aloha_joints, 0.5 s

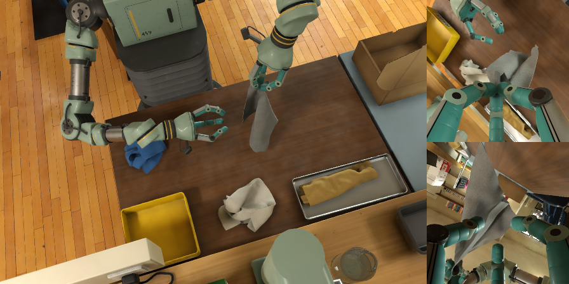R joints 55 25 -59 103 113 -44 -117, 481 112 956, 3 98 -18, -100 4 0, 40, tips 0 -28 147, 24 14 147, -24 14 146. L joints 125 45 -97 85 162 -114 64, 503 227 1145, 8 -33 -94, -94 28 -18, 2, tips 0 7 145, 7 -6 145, -7 -7 146. Torso joints 280. Base. Camera 1003 17 1953, -42 5 -91, 27 96 -7
[2.184, 0.790, -1.688, 1.476, 2.830, -1.998, 1.121, 0.01, 0.000, 0.007, 0.145, 0.007, -0.006, 0.145, -0.007, -0.007, 0.146, 0.963, 0.443, -1.025, 1.804, 1.972, -0.766, -2.042, 0.28, 0.000, -0.028, 0.147, 0.024, 0.014, 0.147, -0.024, 0.014, 0.146, 0.280, 0.000, 0.000, 0.000]

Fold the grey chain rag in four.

[2.185, 0.790, -1.688, 1.476, 2.830, -1.998, 1.122, 0.00, 0.000, -0.004, 0.139, 0.002, -0.001, 0.142, -0.002, -0.001, 0.142, 0.977, 0.352, -1.010, 1.673, 2.109, -0.878, -2.154, 0.28, 0.000, -0.028, 0.147, 0.024, 0.014, 0.147, -0.024, 0.014, 0.147, 0.280, 0.000, 0.000, 0.000]
